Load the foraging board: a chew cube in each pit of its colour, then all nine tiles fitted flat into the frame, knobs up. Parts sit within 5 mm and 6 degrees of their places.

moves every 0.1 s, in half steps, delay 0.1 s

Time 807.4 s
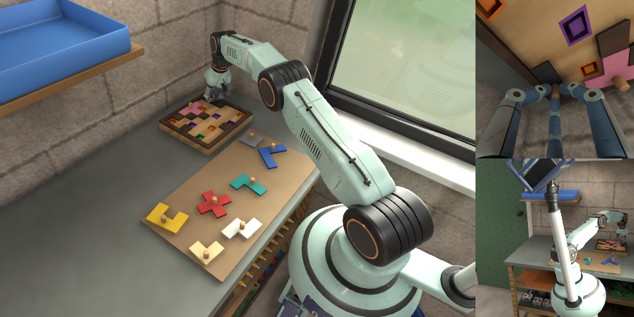C544 R490670512487595527401484507015t500485646i514508646m488507646e536600418

Rt500498500m498501501
R500496500m498501501
R500484500i500501500m498501501
R501472497t500495500i504503500m495503500
R504468481499502498500
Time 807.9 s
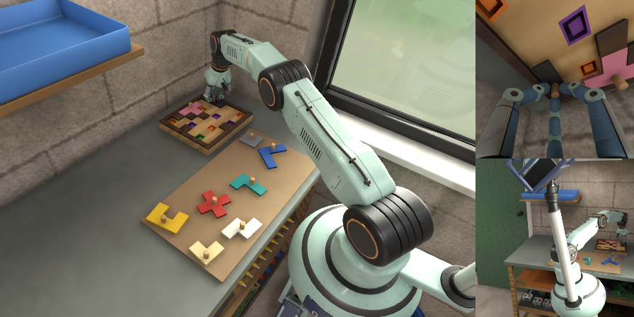C544 R490669512487595527401484507019t500482647i516509646m485509647e537600418

R508472460
R513480428497506497500
R519488400496510495500
R523492382495514493500
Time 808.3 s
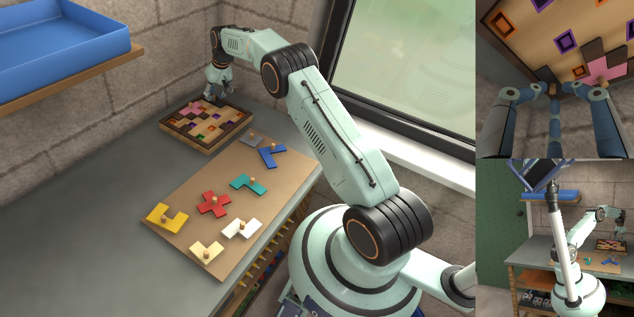C544 R492663503488596526402486510029t500478647i519511646m481511646e536585411

R526494370495518491500
R528496367494520490500
R528498367491520488500
R527500365491522488500
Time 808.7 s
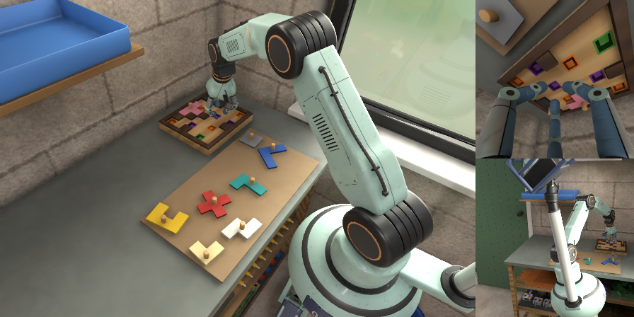C544 R497662476496597525403491522029t500478647i519511646m481511646e535563392

R525500366493522488500
R525500366495524487500
R526502368494524485500
R526504368494524485500
